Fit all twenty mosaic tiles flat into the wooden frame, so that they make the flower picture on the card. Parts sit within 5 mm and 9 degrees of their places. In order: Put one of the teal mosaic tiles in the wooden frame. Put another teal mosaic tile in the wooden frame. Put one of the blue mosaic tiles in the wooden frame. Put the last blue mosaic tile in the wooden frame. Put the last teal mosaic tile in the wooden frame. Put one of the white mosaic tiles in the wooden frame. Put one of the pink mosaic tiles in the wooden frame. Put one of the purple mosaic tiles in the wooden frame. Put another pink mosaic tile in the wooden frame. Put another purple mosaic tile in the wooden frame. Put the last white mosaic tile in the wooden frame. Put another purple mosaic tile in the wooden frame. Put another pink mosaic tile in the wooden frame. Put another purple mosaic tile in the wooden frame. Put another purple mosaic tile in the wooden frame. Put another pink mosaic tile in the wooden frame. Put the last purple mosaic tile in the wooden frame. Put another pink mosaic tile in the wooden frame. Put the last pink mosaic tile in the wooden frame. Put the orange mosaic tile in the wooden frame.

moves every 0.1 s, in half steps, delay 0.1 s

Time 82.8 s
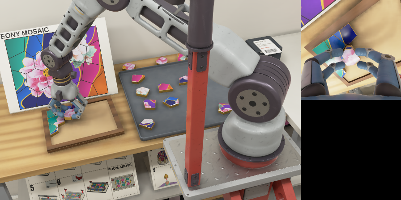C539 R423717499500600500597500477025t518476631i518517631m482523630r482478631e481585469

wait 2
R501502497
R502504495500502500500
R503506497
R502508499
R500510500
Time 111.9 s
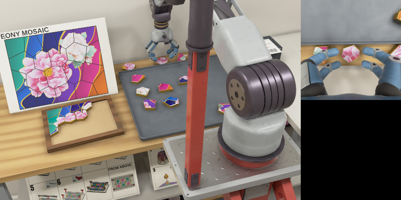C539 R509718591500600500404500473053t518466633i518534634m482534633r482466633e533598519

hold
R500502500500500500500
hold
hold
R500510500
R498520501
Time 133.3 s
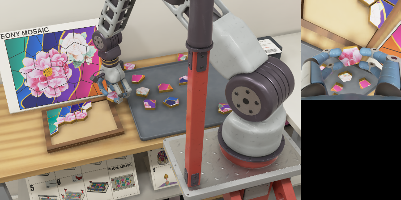C539 R461714518500600500432500573039t518472631i518527631m482527631r482472631e500573482

R432500438500534500500
R431500441498534501500
R428502440499532503500
R429502441501532502500
R427504442500534500500
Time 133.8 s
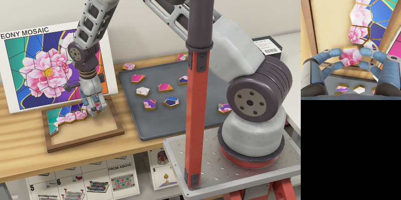C539 R443715502500600500456500590039t518472631i518527631m482527631r482472631e490575472

R429506446500534500500
R430506450498532501500
R441506458498526501500
R452504469500520500500
R470504480501514502500
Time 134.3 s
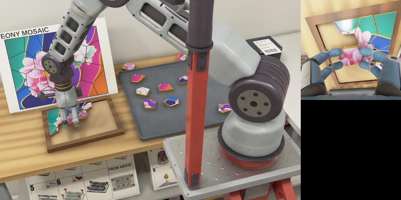C539 R425716489501600500483500599039t518472631i518527631m482527631r482472631e481581463

R484502489
hold
R497500499
hold
hold
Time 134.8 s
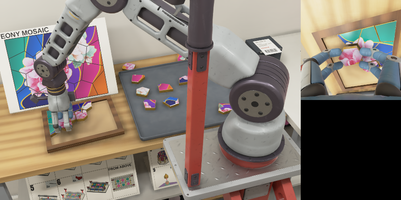C539 R421717486500600500489500599039t518472631i518527631m482527631r482472631e479583461

hold
R502502499
R502506499501500497500
R500508500
R500510500
R500510500
R500510500
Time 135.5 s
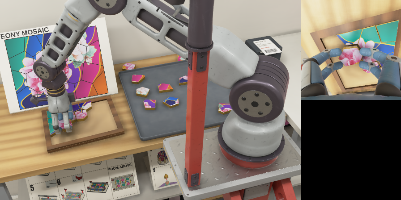C539 R421718486501600500489500599039t518472631i518527631m482527631r482472631e478584461

R499508503
R497508503
R497508503
R498508501
hold
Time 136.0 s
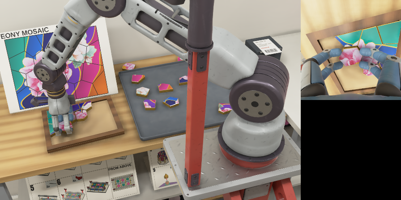C539 R420721486501600500489500599039t518472631i518527631m482527631r482472631e477586462

hold
Rt500505498i500492497m500493498r500508497
Rt500502499i500497499m500498499r500503499
R500500500t500499500i500501500m500501500r500499500
hold
Rt500498500m500501500r500498500
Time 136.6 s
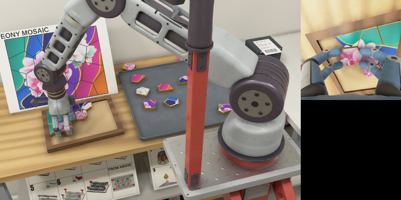C539 R420721486501600501489500599040t518472631i518528631m482527631r482472631e477586462

Rt500498500i500502500m500502500
Rt500496500i500504500m500504500r500496500
Rt500496501i500506501m500504501r500496501
Ri500506501
Ri500505502
Rm500502500
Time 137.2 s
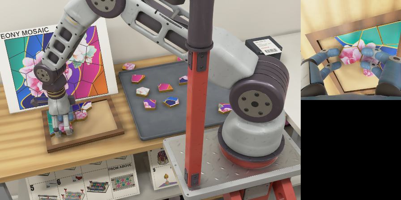C539 R420721486501600500489500599049t518467632i518532631m482531631r482468632e477586462

R500500500m500502500
R500498500m500501500
R501496502
R505492502499502503500
R518486505499506503500i500499500
R535480511500510500500i500498499
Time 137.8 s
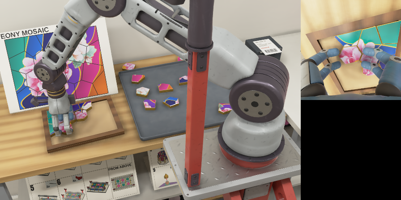C539 R421720487500600500490500599053t518467632i518535633m482533631r482467632e478585462

R562478521500518500500
R588478532500528500500
R611480539500534500500t500501500i500499500
R620484542499536498500
R626488544499538498500
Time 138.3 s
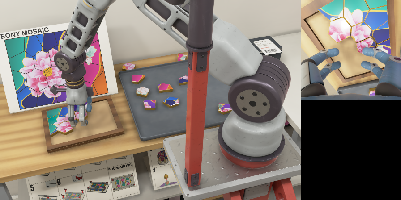C539 R438715493500600500508500600051t518467632i518534632m482533631r482467632e487574466

R626496546500538500500
R626498544500538500500
R626500544499538498500
R626502544501538497500
R626506546501536497500
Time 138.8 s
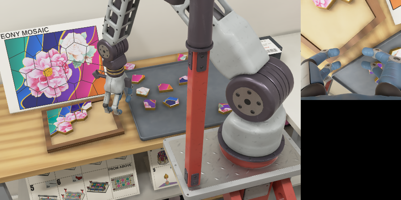C539 R471713504499600500541500591049t518468632i518533632m482533631r482467632e504565476

R626510544500536500500
R626512544500538500500
R618514541501536497500
R603516536501530497500
R575516527500522500500
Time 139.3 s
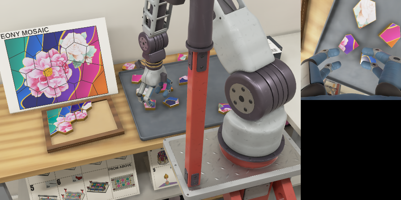C539 R503715515500600500569500573049t518468632i518533632m482533631r482467632e521563489

R549512518500514500500
R525510509501508497500
R511508504
hold
R500500500500500500500
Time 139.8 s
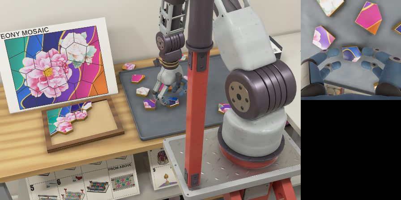C539 R515718519500600500577500564049t518468632i518533632m482533631r482467632e527565495

hold
hold
R502508499500498500500
R503518497
R503522497
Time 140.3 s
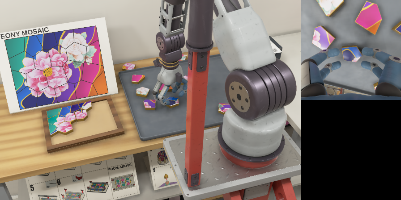C539 R515719519500600500577500564049t518468632i518533632m482533631r482467632e527565495

R502520499
R500516500
R500510500
R500504500
hold
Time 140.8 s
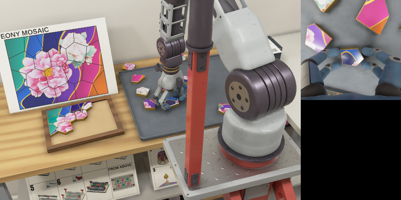C539 R515723519500600500577500564049t518468632i518533632m482533631r482467632e526569498

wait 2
Rt500503499i500496499m500496499r500503499
Rt500504499i500495499m500495499r500505499
hold
Ri500496500m500495500
Rt500502500i500495500m500499500r500505500
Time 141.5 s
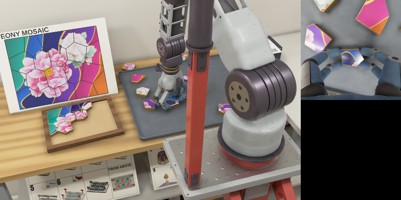C539 R515724519500600500577500564042t518471631i518529631m482529631r482471631e526569498

Ri500495500m500501500r500506500
Rt500502499i500499499m500498499r500502499
Rt500504498i500495498m500494498r500504498
Rt500505498i500493497m500492498r500506497
hold
Rr500505498
Ri500493497m500492497
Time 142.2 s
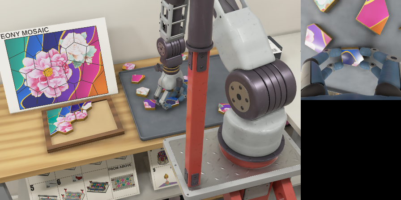C539 R515724519500600500577500564039t518472630i518527631m482529631r482473630e526569498

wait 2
R500496500
R500492500
R500484500
R497478499501498502500
R488472498501496502500
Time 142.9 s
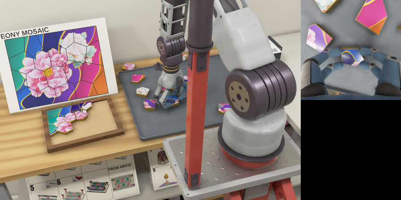C539 R515722519500600500577500564039t518472631i518527631m482529631r482473630e527567497

R475472498500492500500
R452474495500486500500
R435480491498482501500
R420486487498476501500
R413494485500474500500
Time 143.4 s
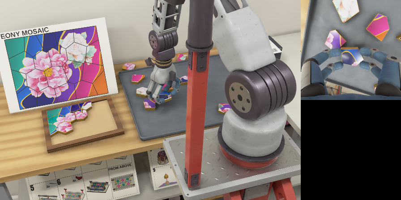C539 R506715518500600500570500571039t518472631i518527631m482529631r482473630e523563491

R411498480500472500500
R412500477500472500500
R410500473500472500500
R411500471500472500500
R413500470498474501500
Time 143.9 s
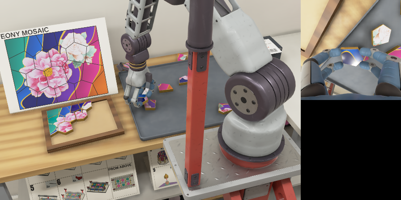C539 R484715512500600500551500586039t518472631i518527631m482529631r482473630e510565483

R414498467498474501500
R415500465501472502500
R416500462501472502500
R418500461500472500500
R419498459500472500500
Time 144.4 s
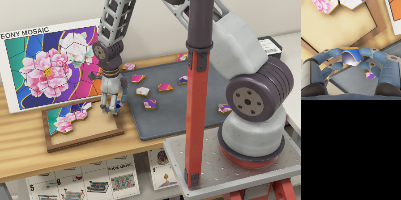C539 R462715504500600500528500596039t518472631i518527631m482528631r482473630e499569475

R419500454498472501500
R420500452499474503500
R422500451501474502500
R424502450500472500500
R425504447500472500500
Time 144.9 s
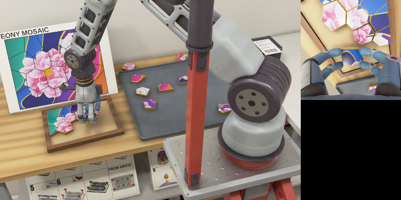C539 R441715492500600500504500600039t518472631i518527631m482528631r482473630e488573466

R426504445498472501500
R428504444498474501500
R433506446500474500500
R444506452501478502500
R457506462501482502500
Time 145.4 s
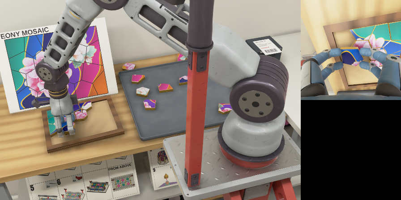C539 R422716478501600500480500598039t518472631i518527631m482528631r482473630e479580457

R473504477498490501500
R484502489
R495500498500498500500
R499500498
hold
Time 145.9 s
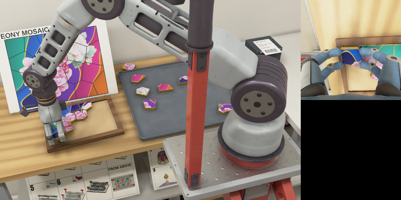C539 R416717473500600500471501596039t518472631i518527631m482528631r482473630e476583453

hold
hold
R501502502498500501500
R501504502496500500500
R501508502
R500510500
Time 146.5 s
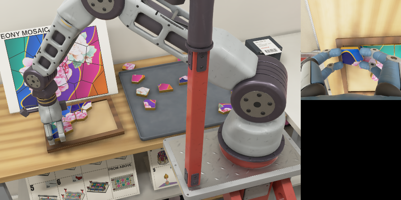C539 R416717473500600498471502596039t518472631i518527631m482528631r482473630e476583454

R500510500
R500510500
R501508502
R502506504
R502506504
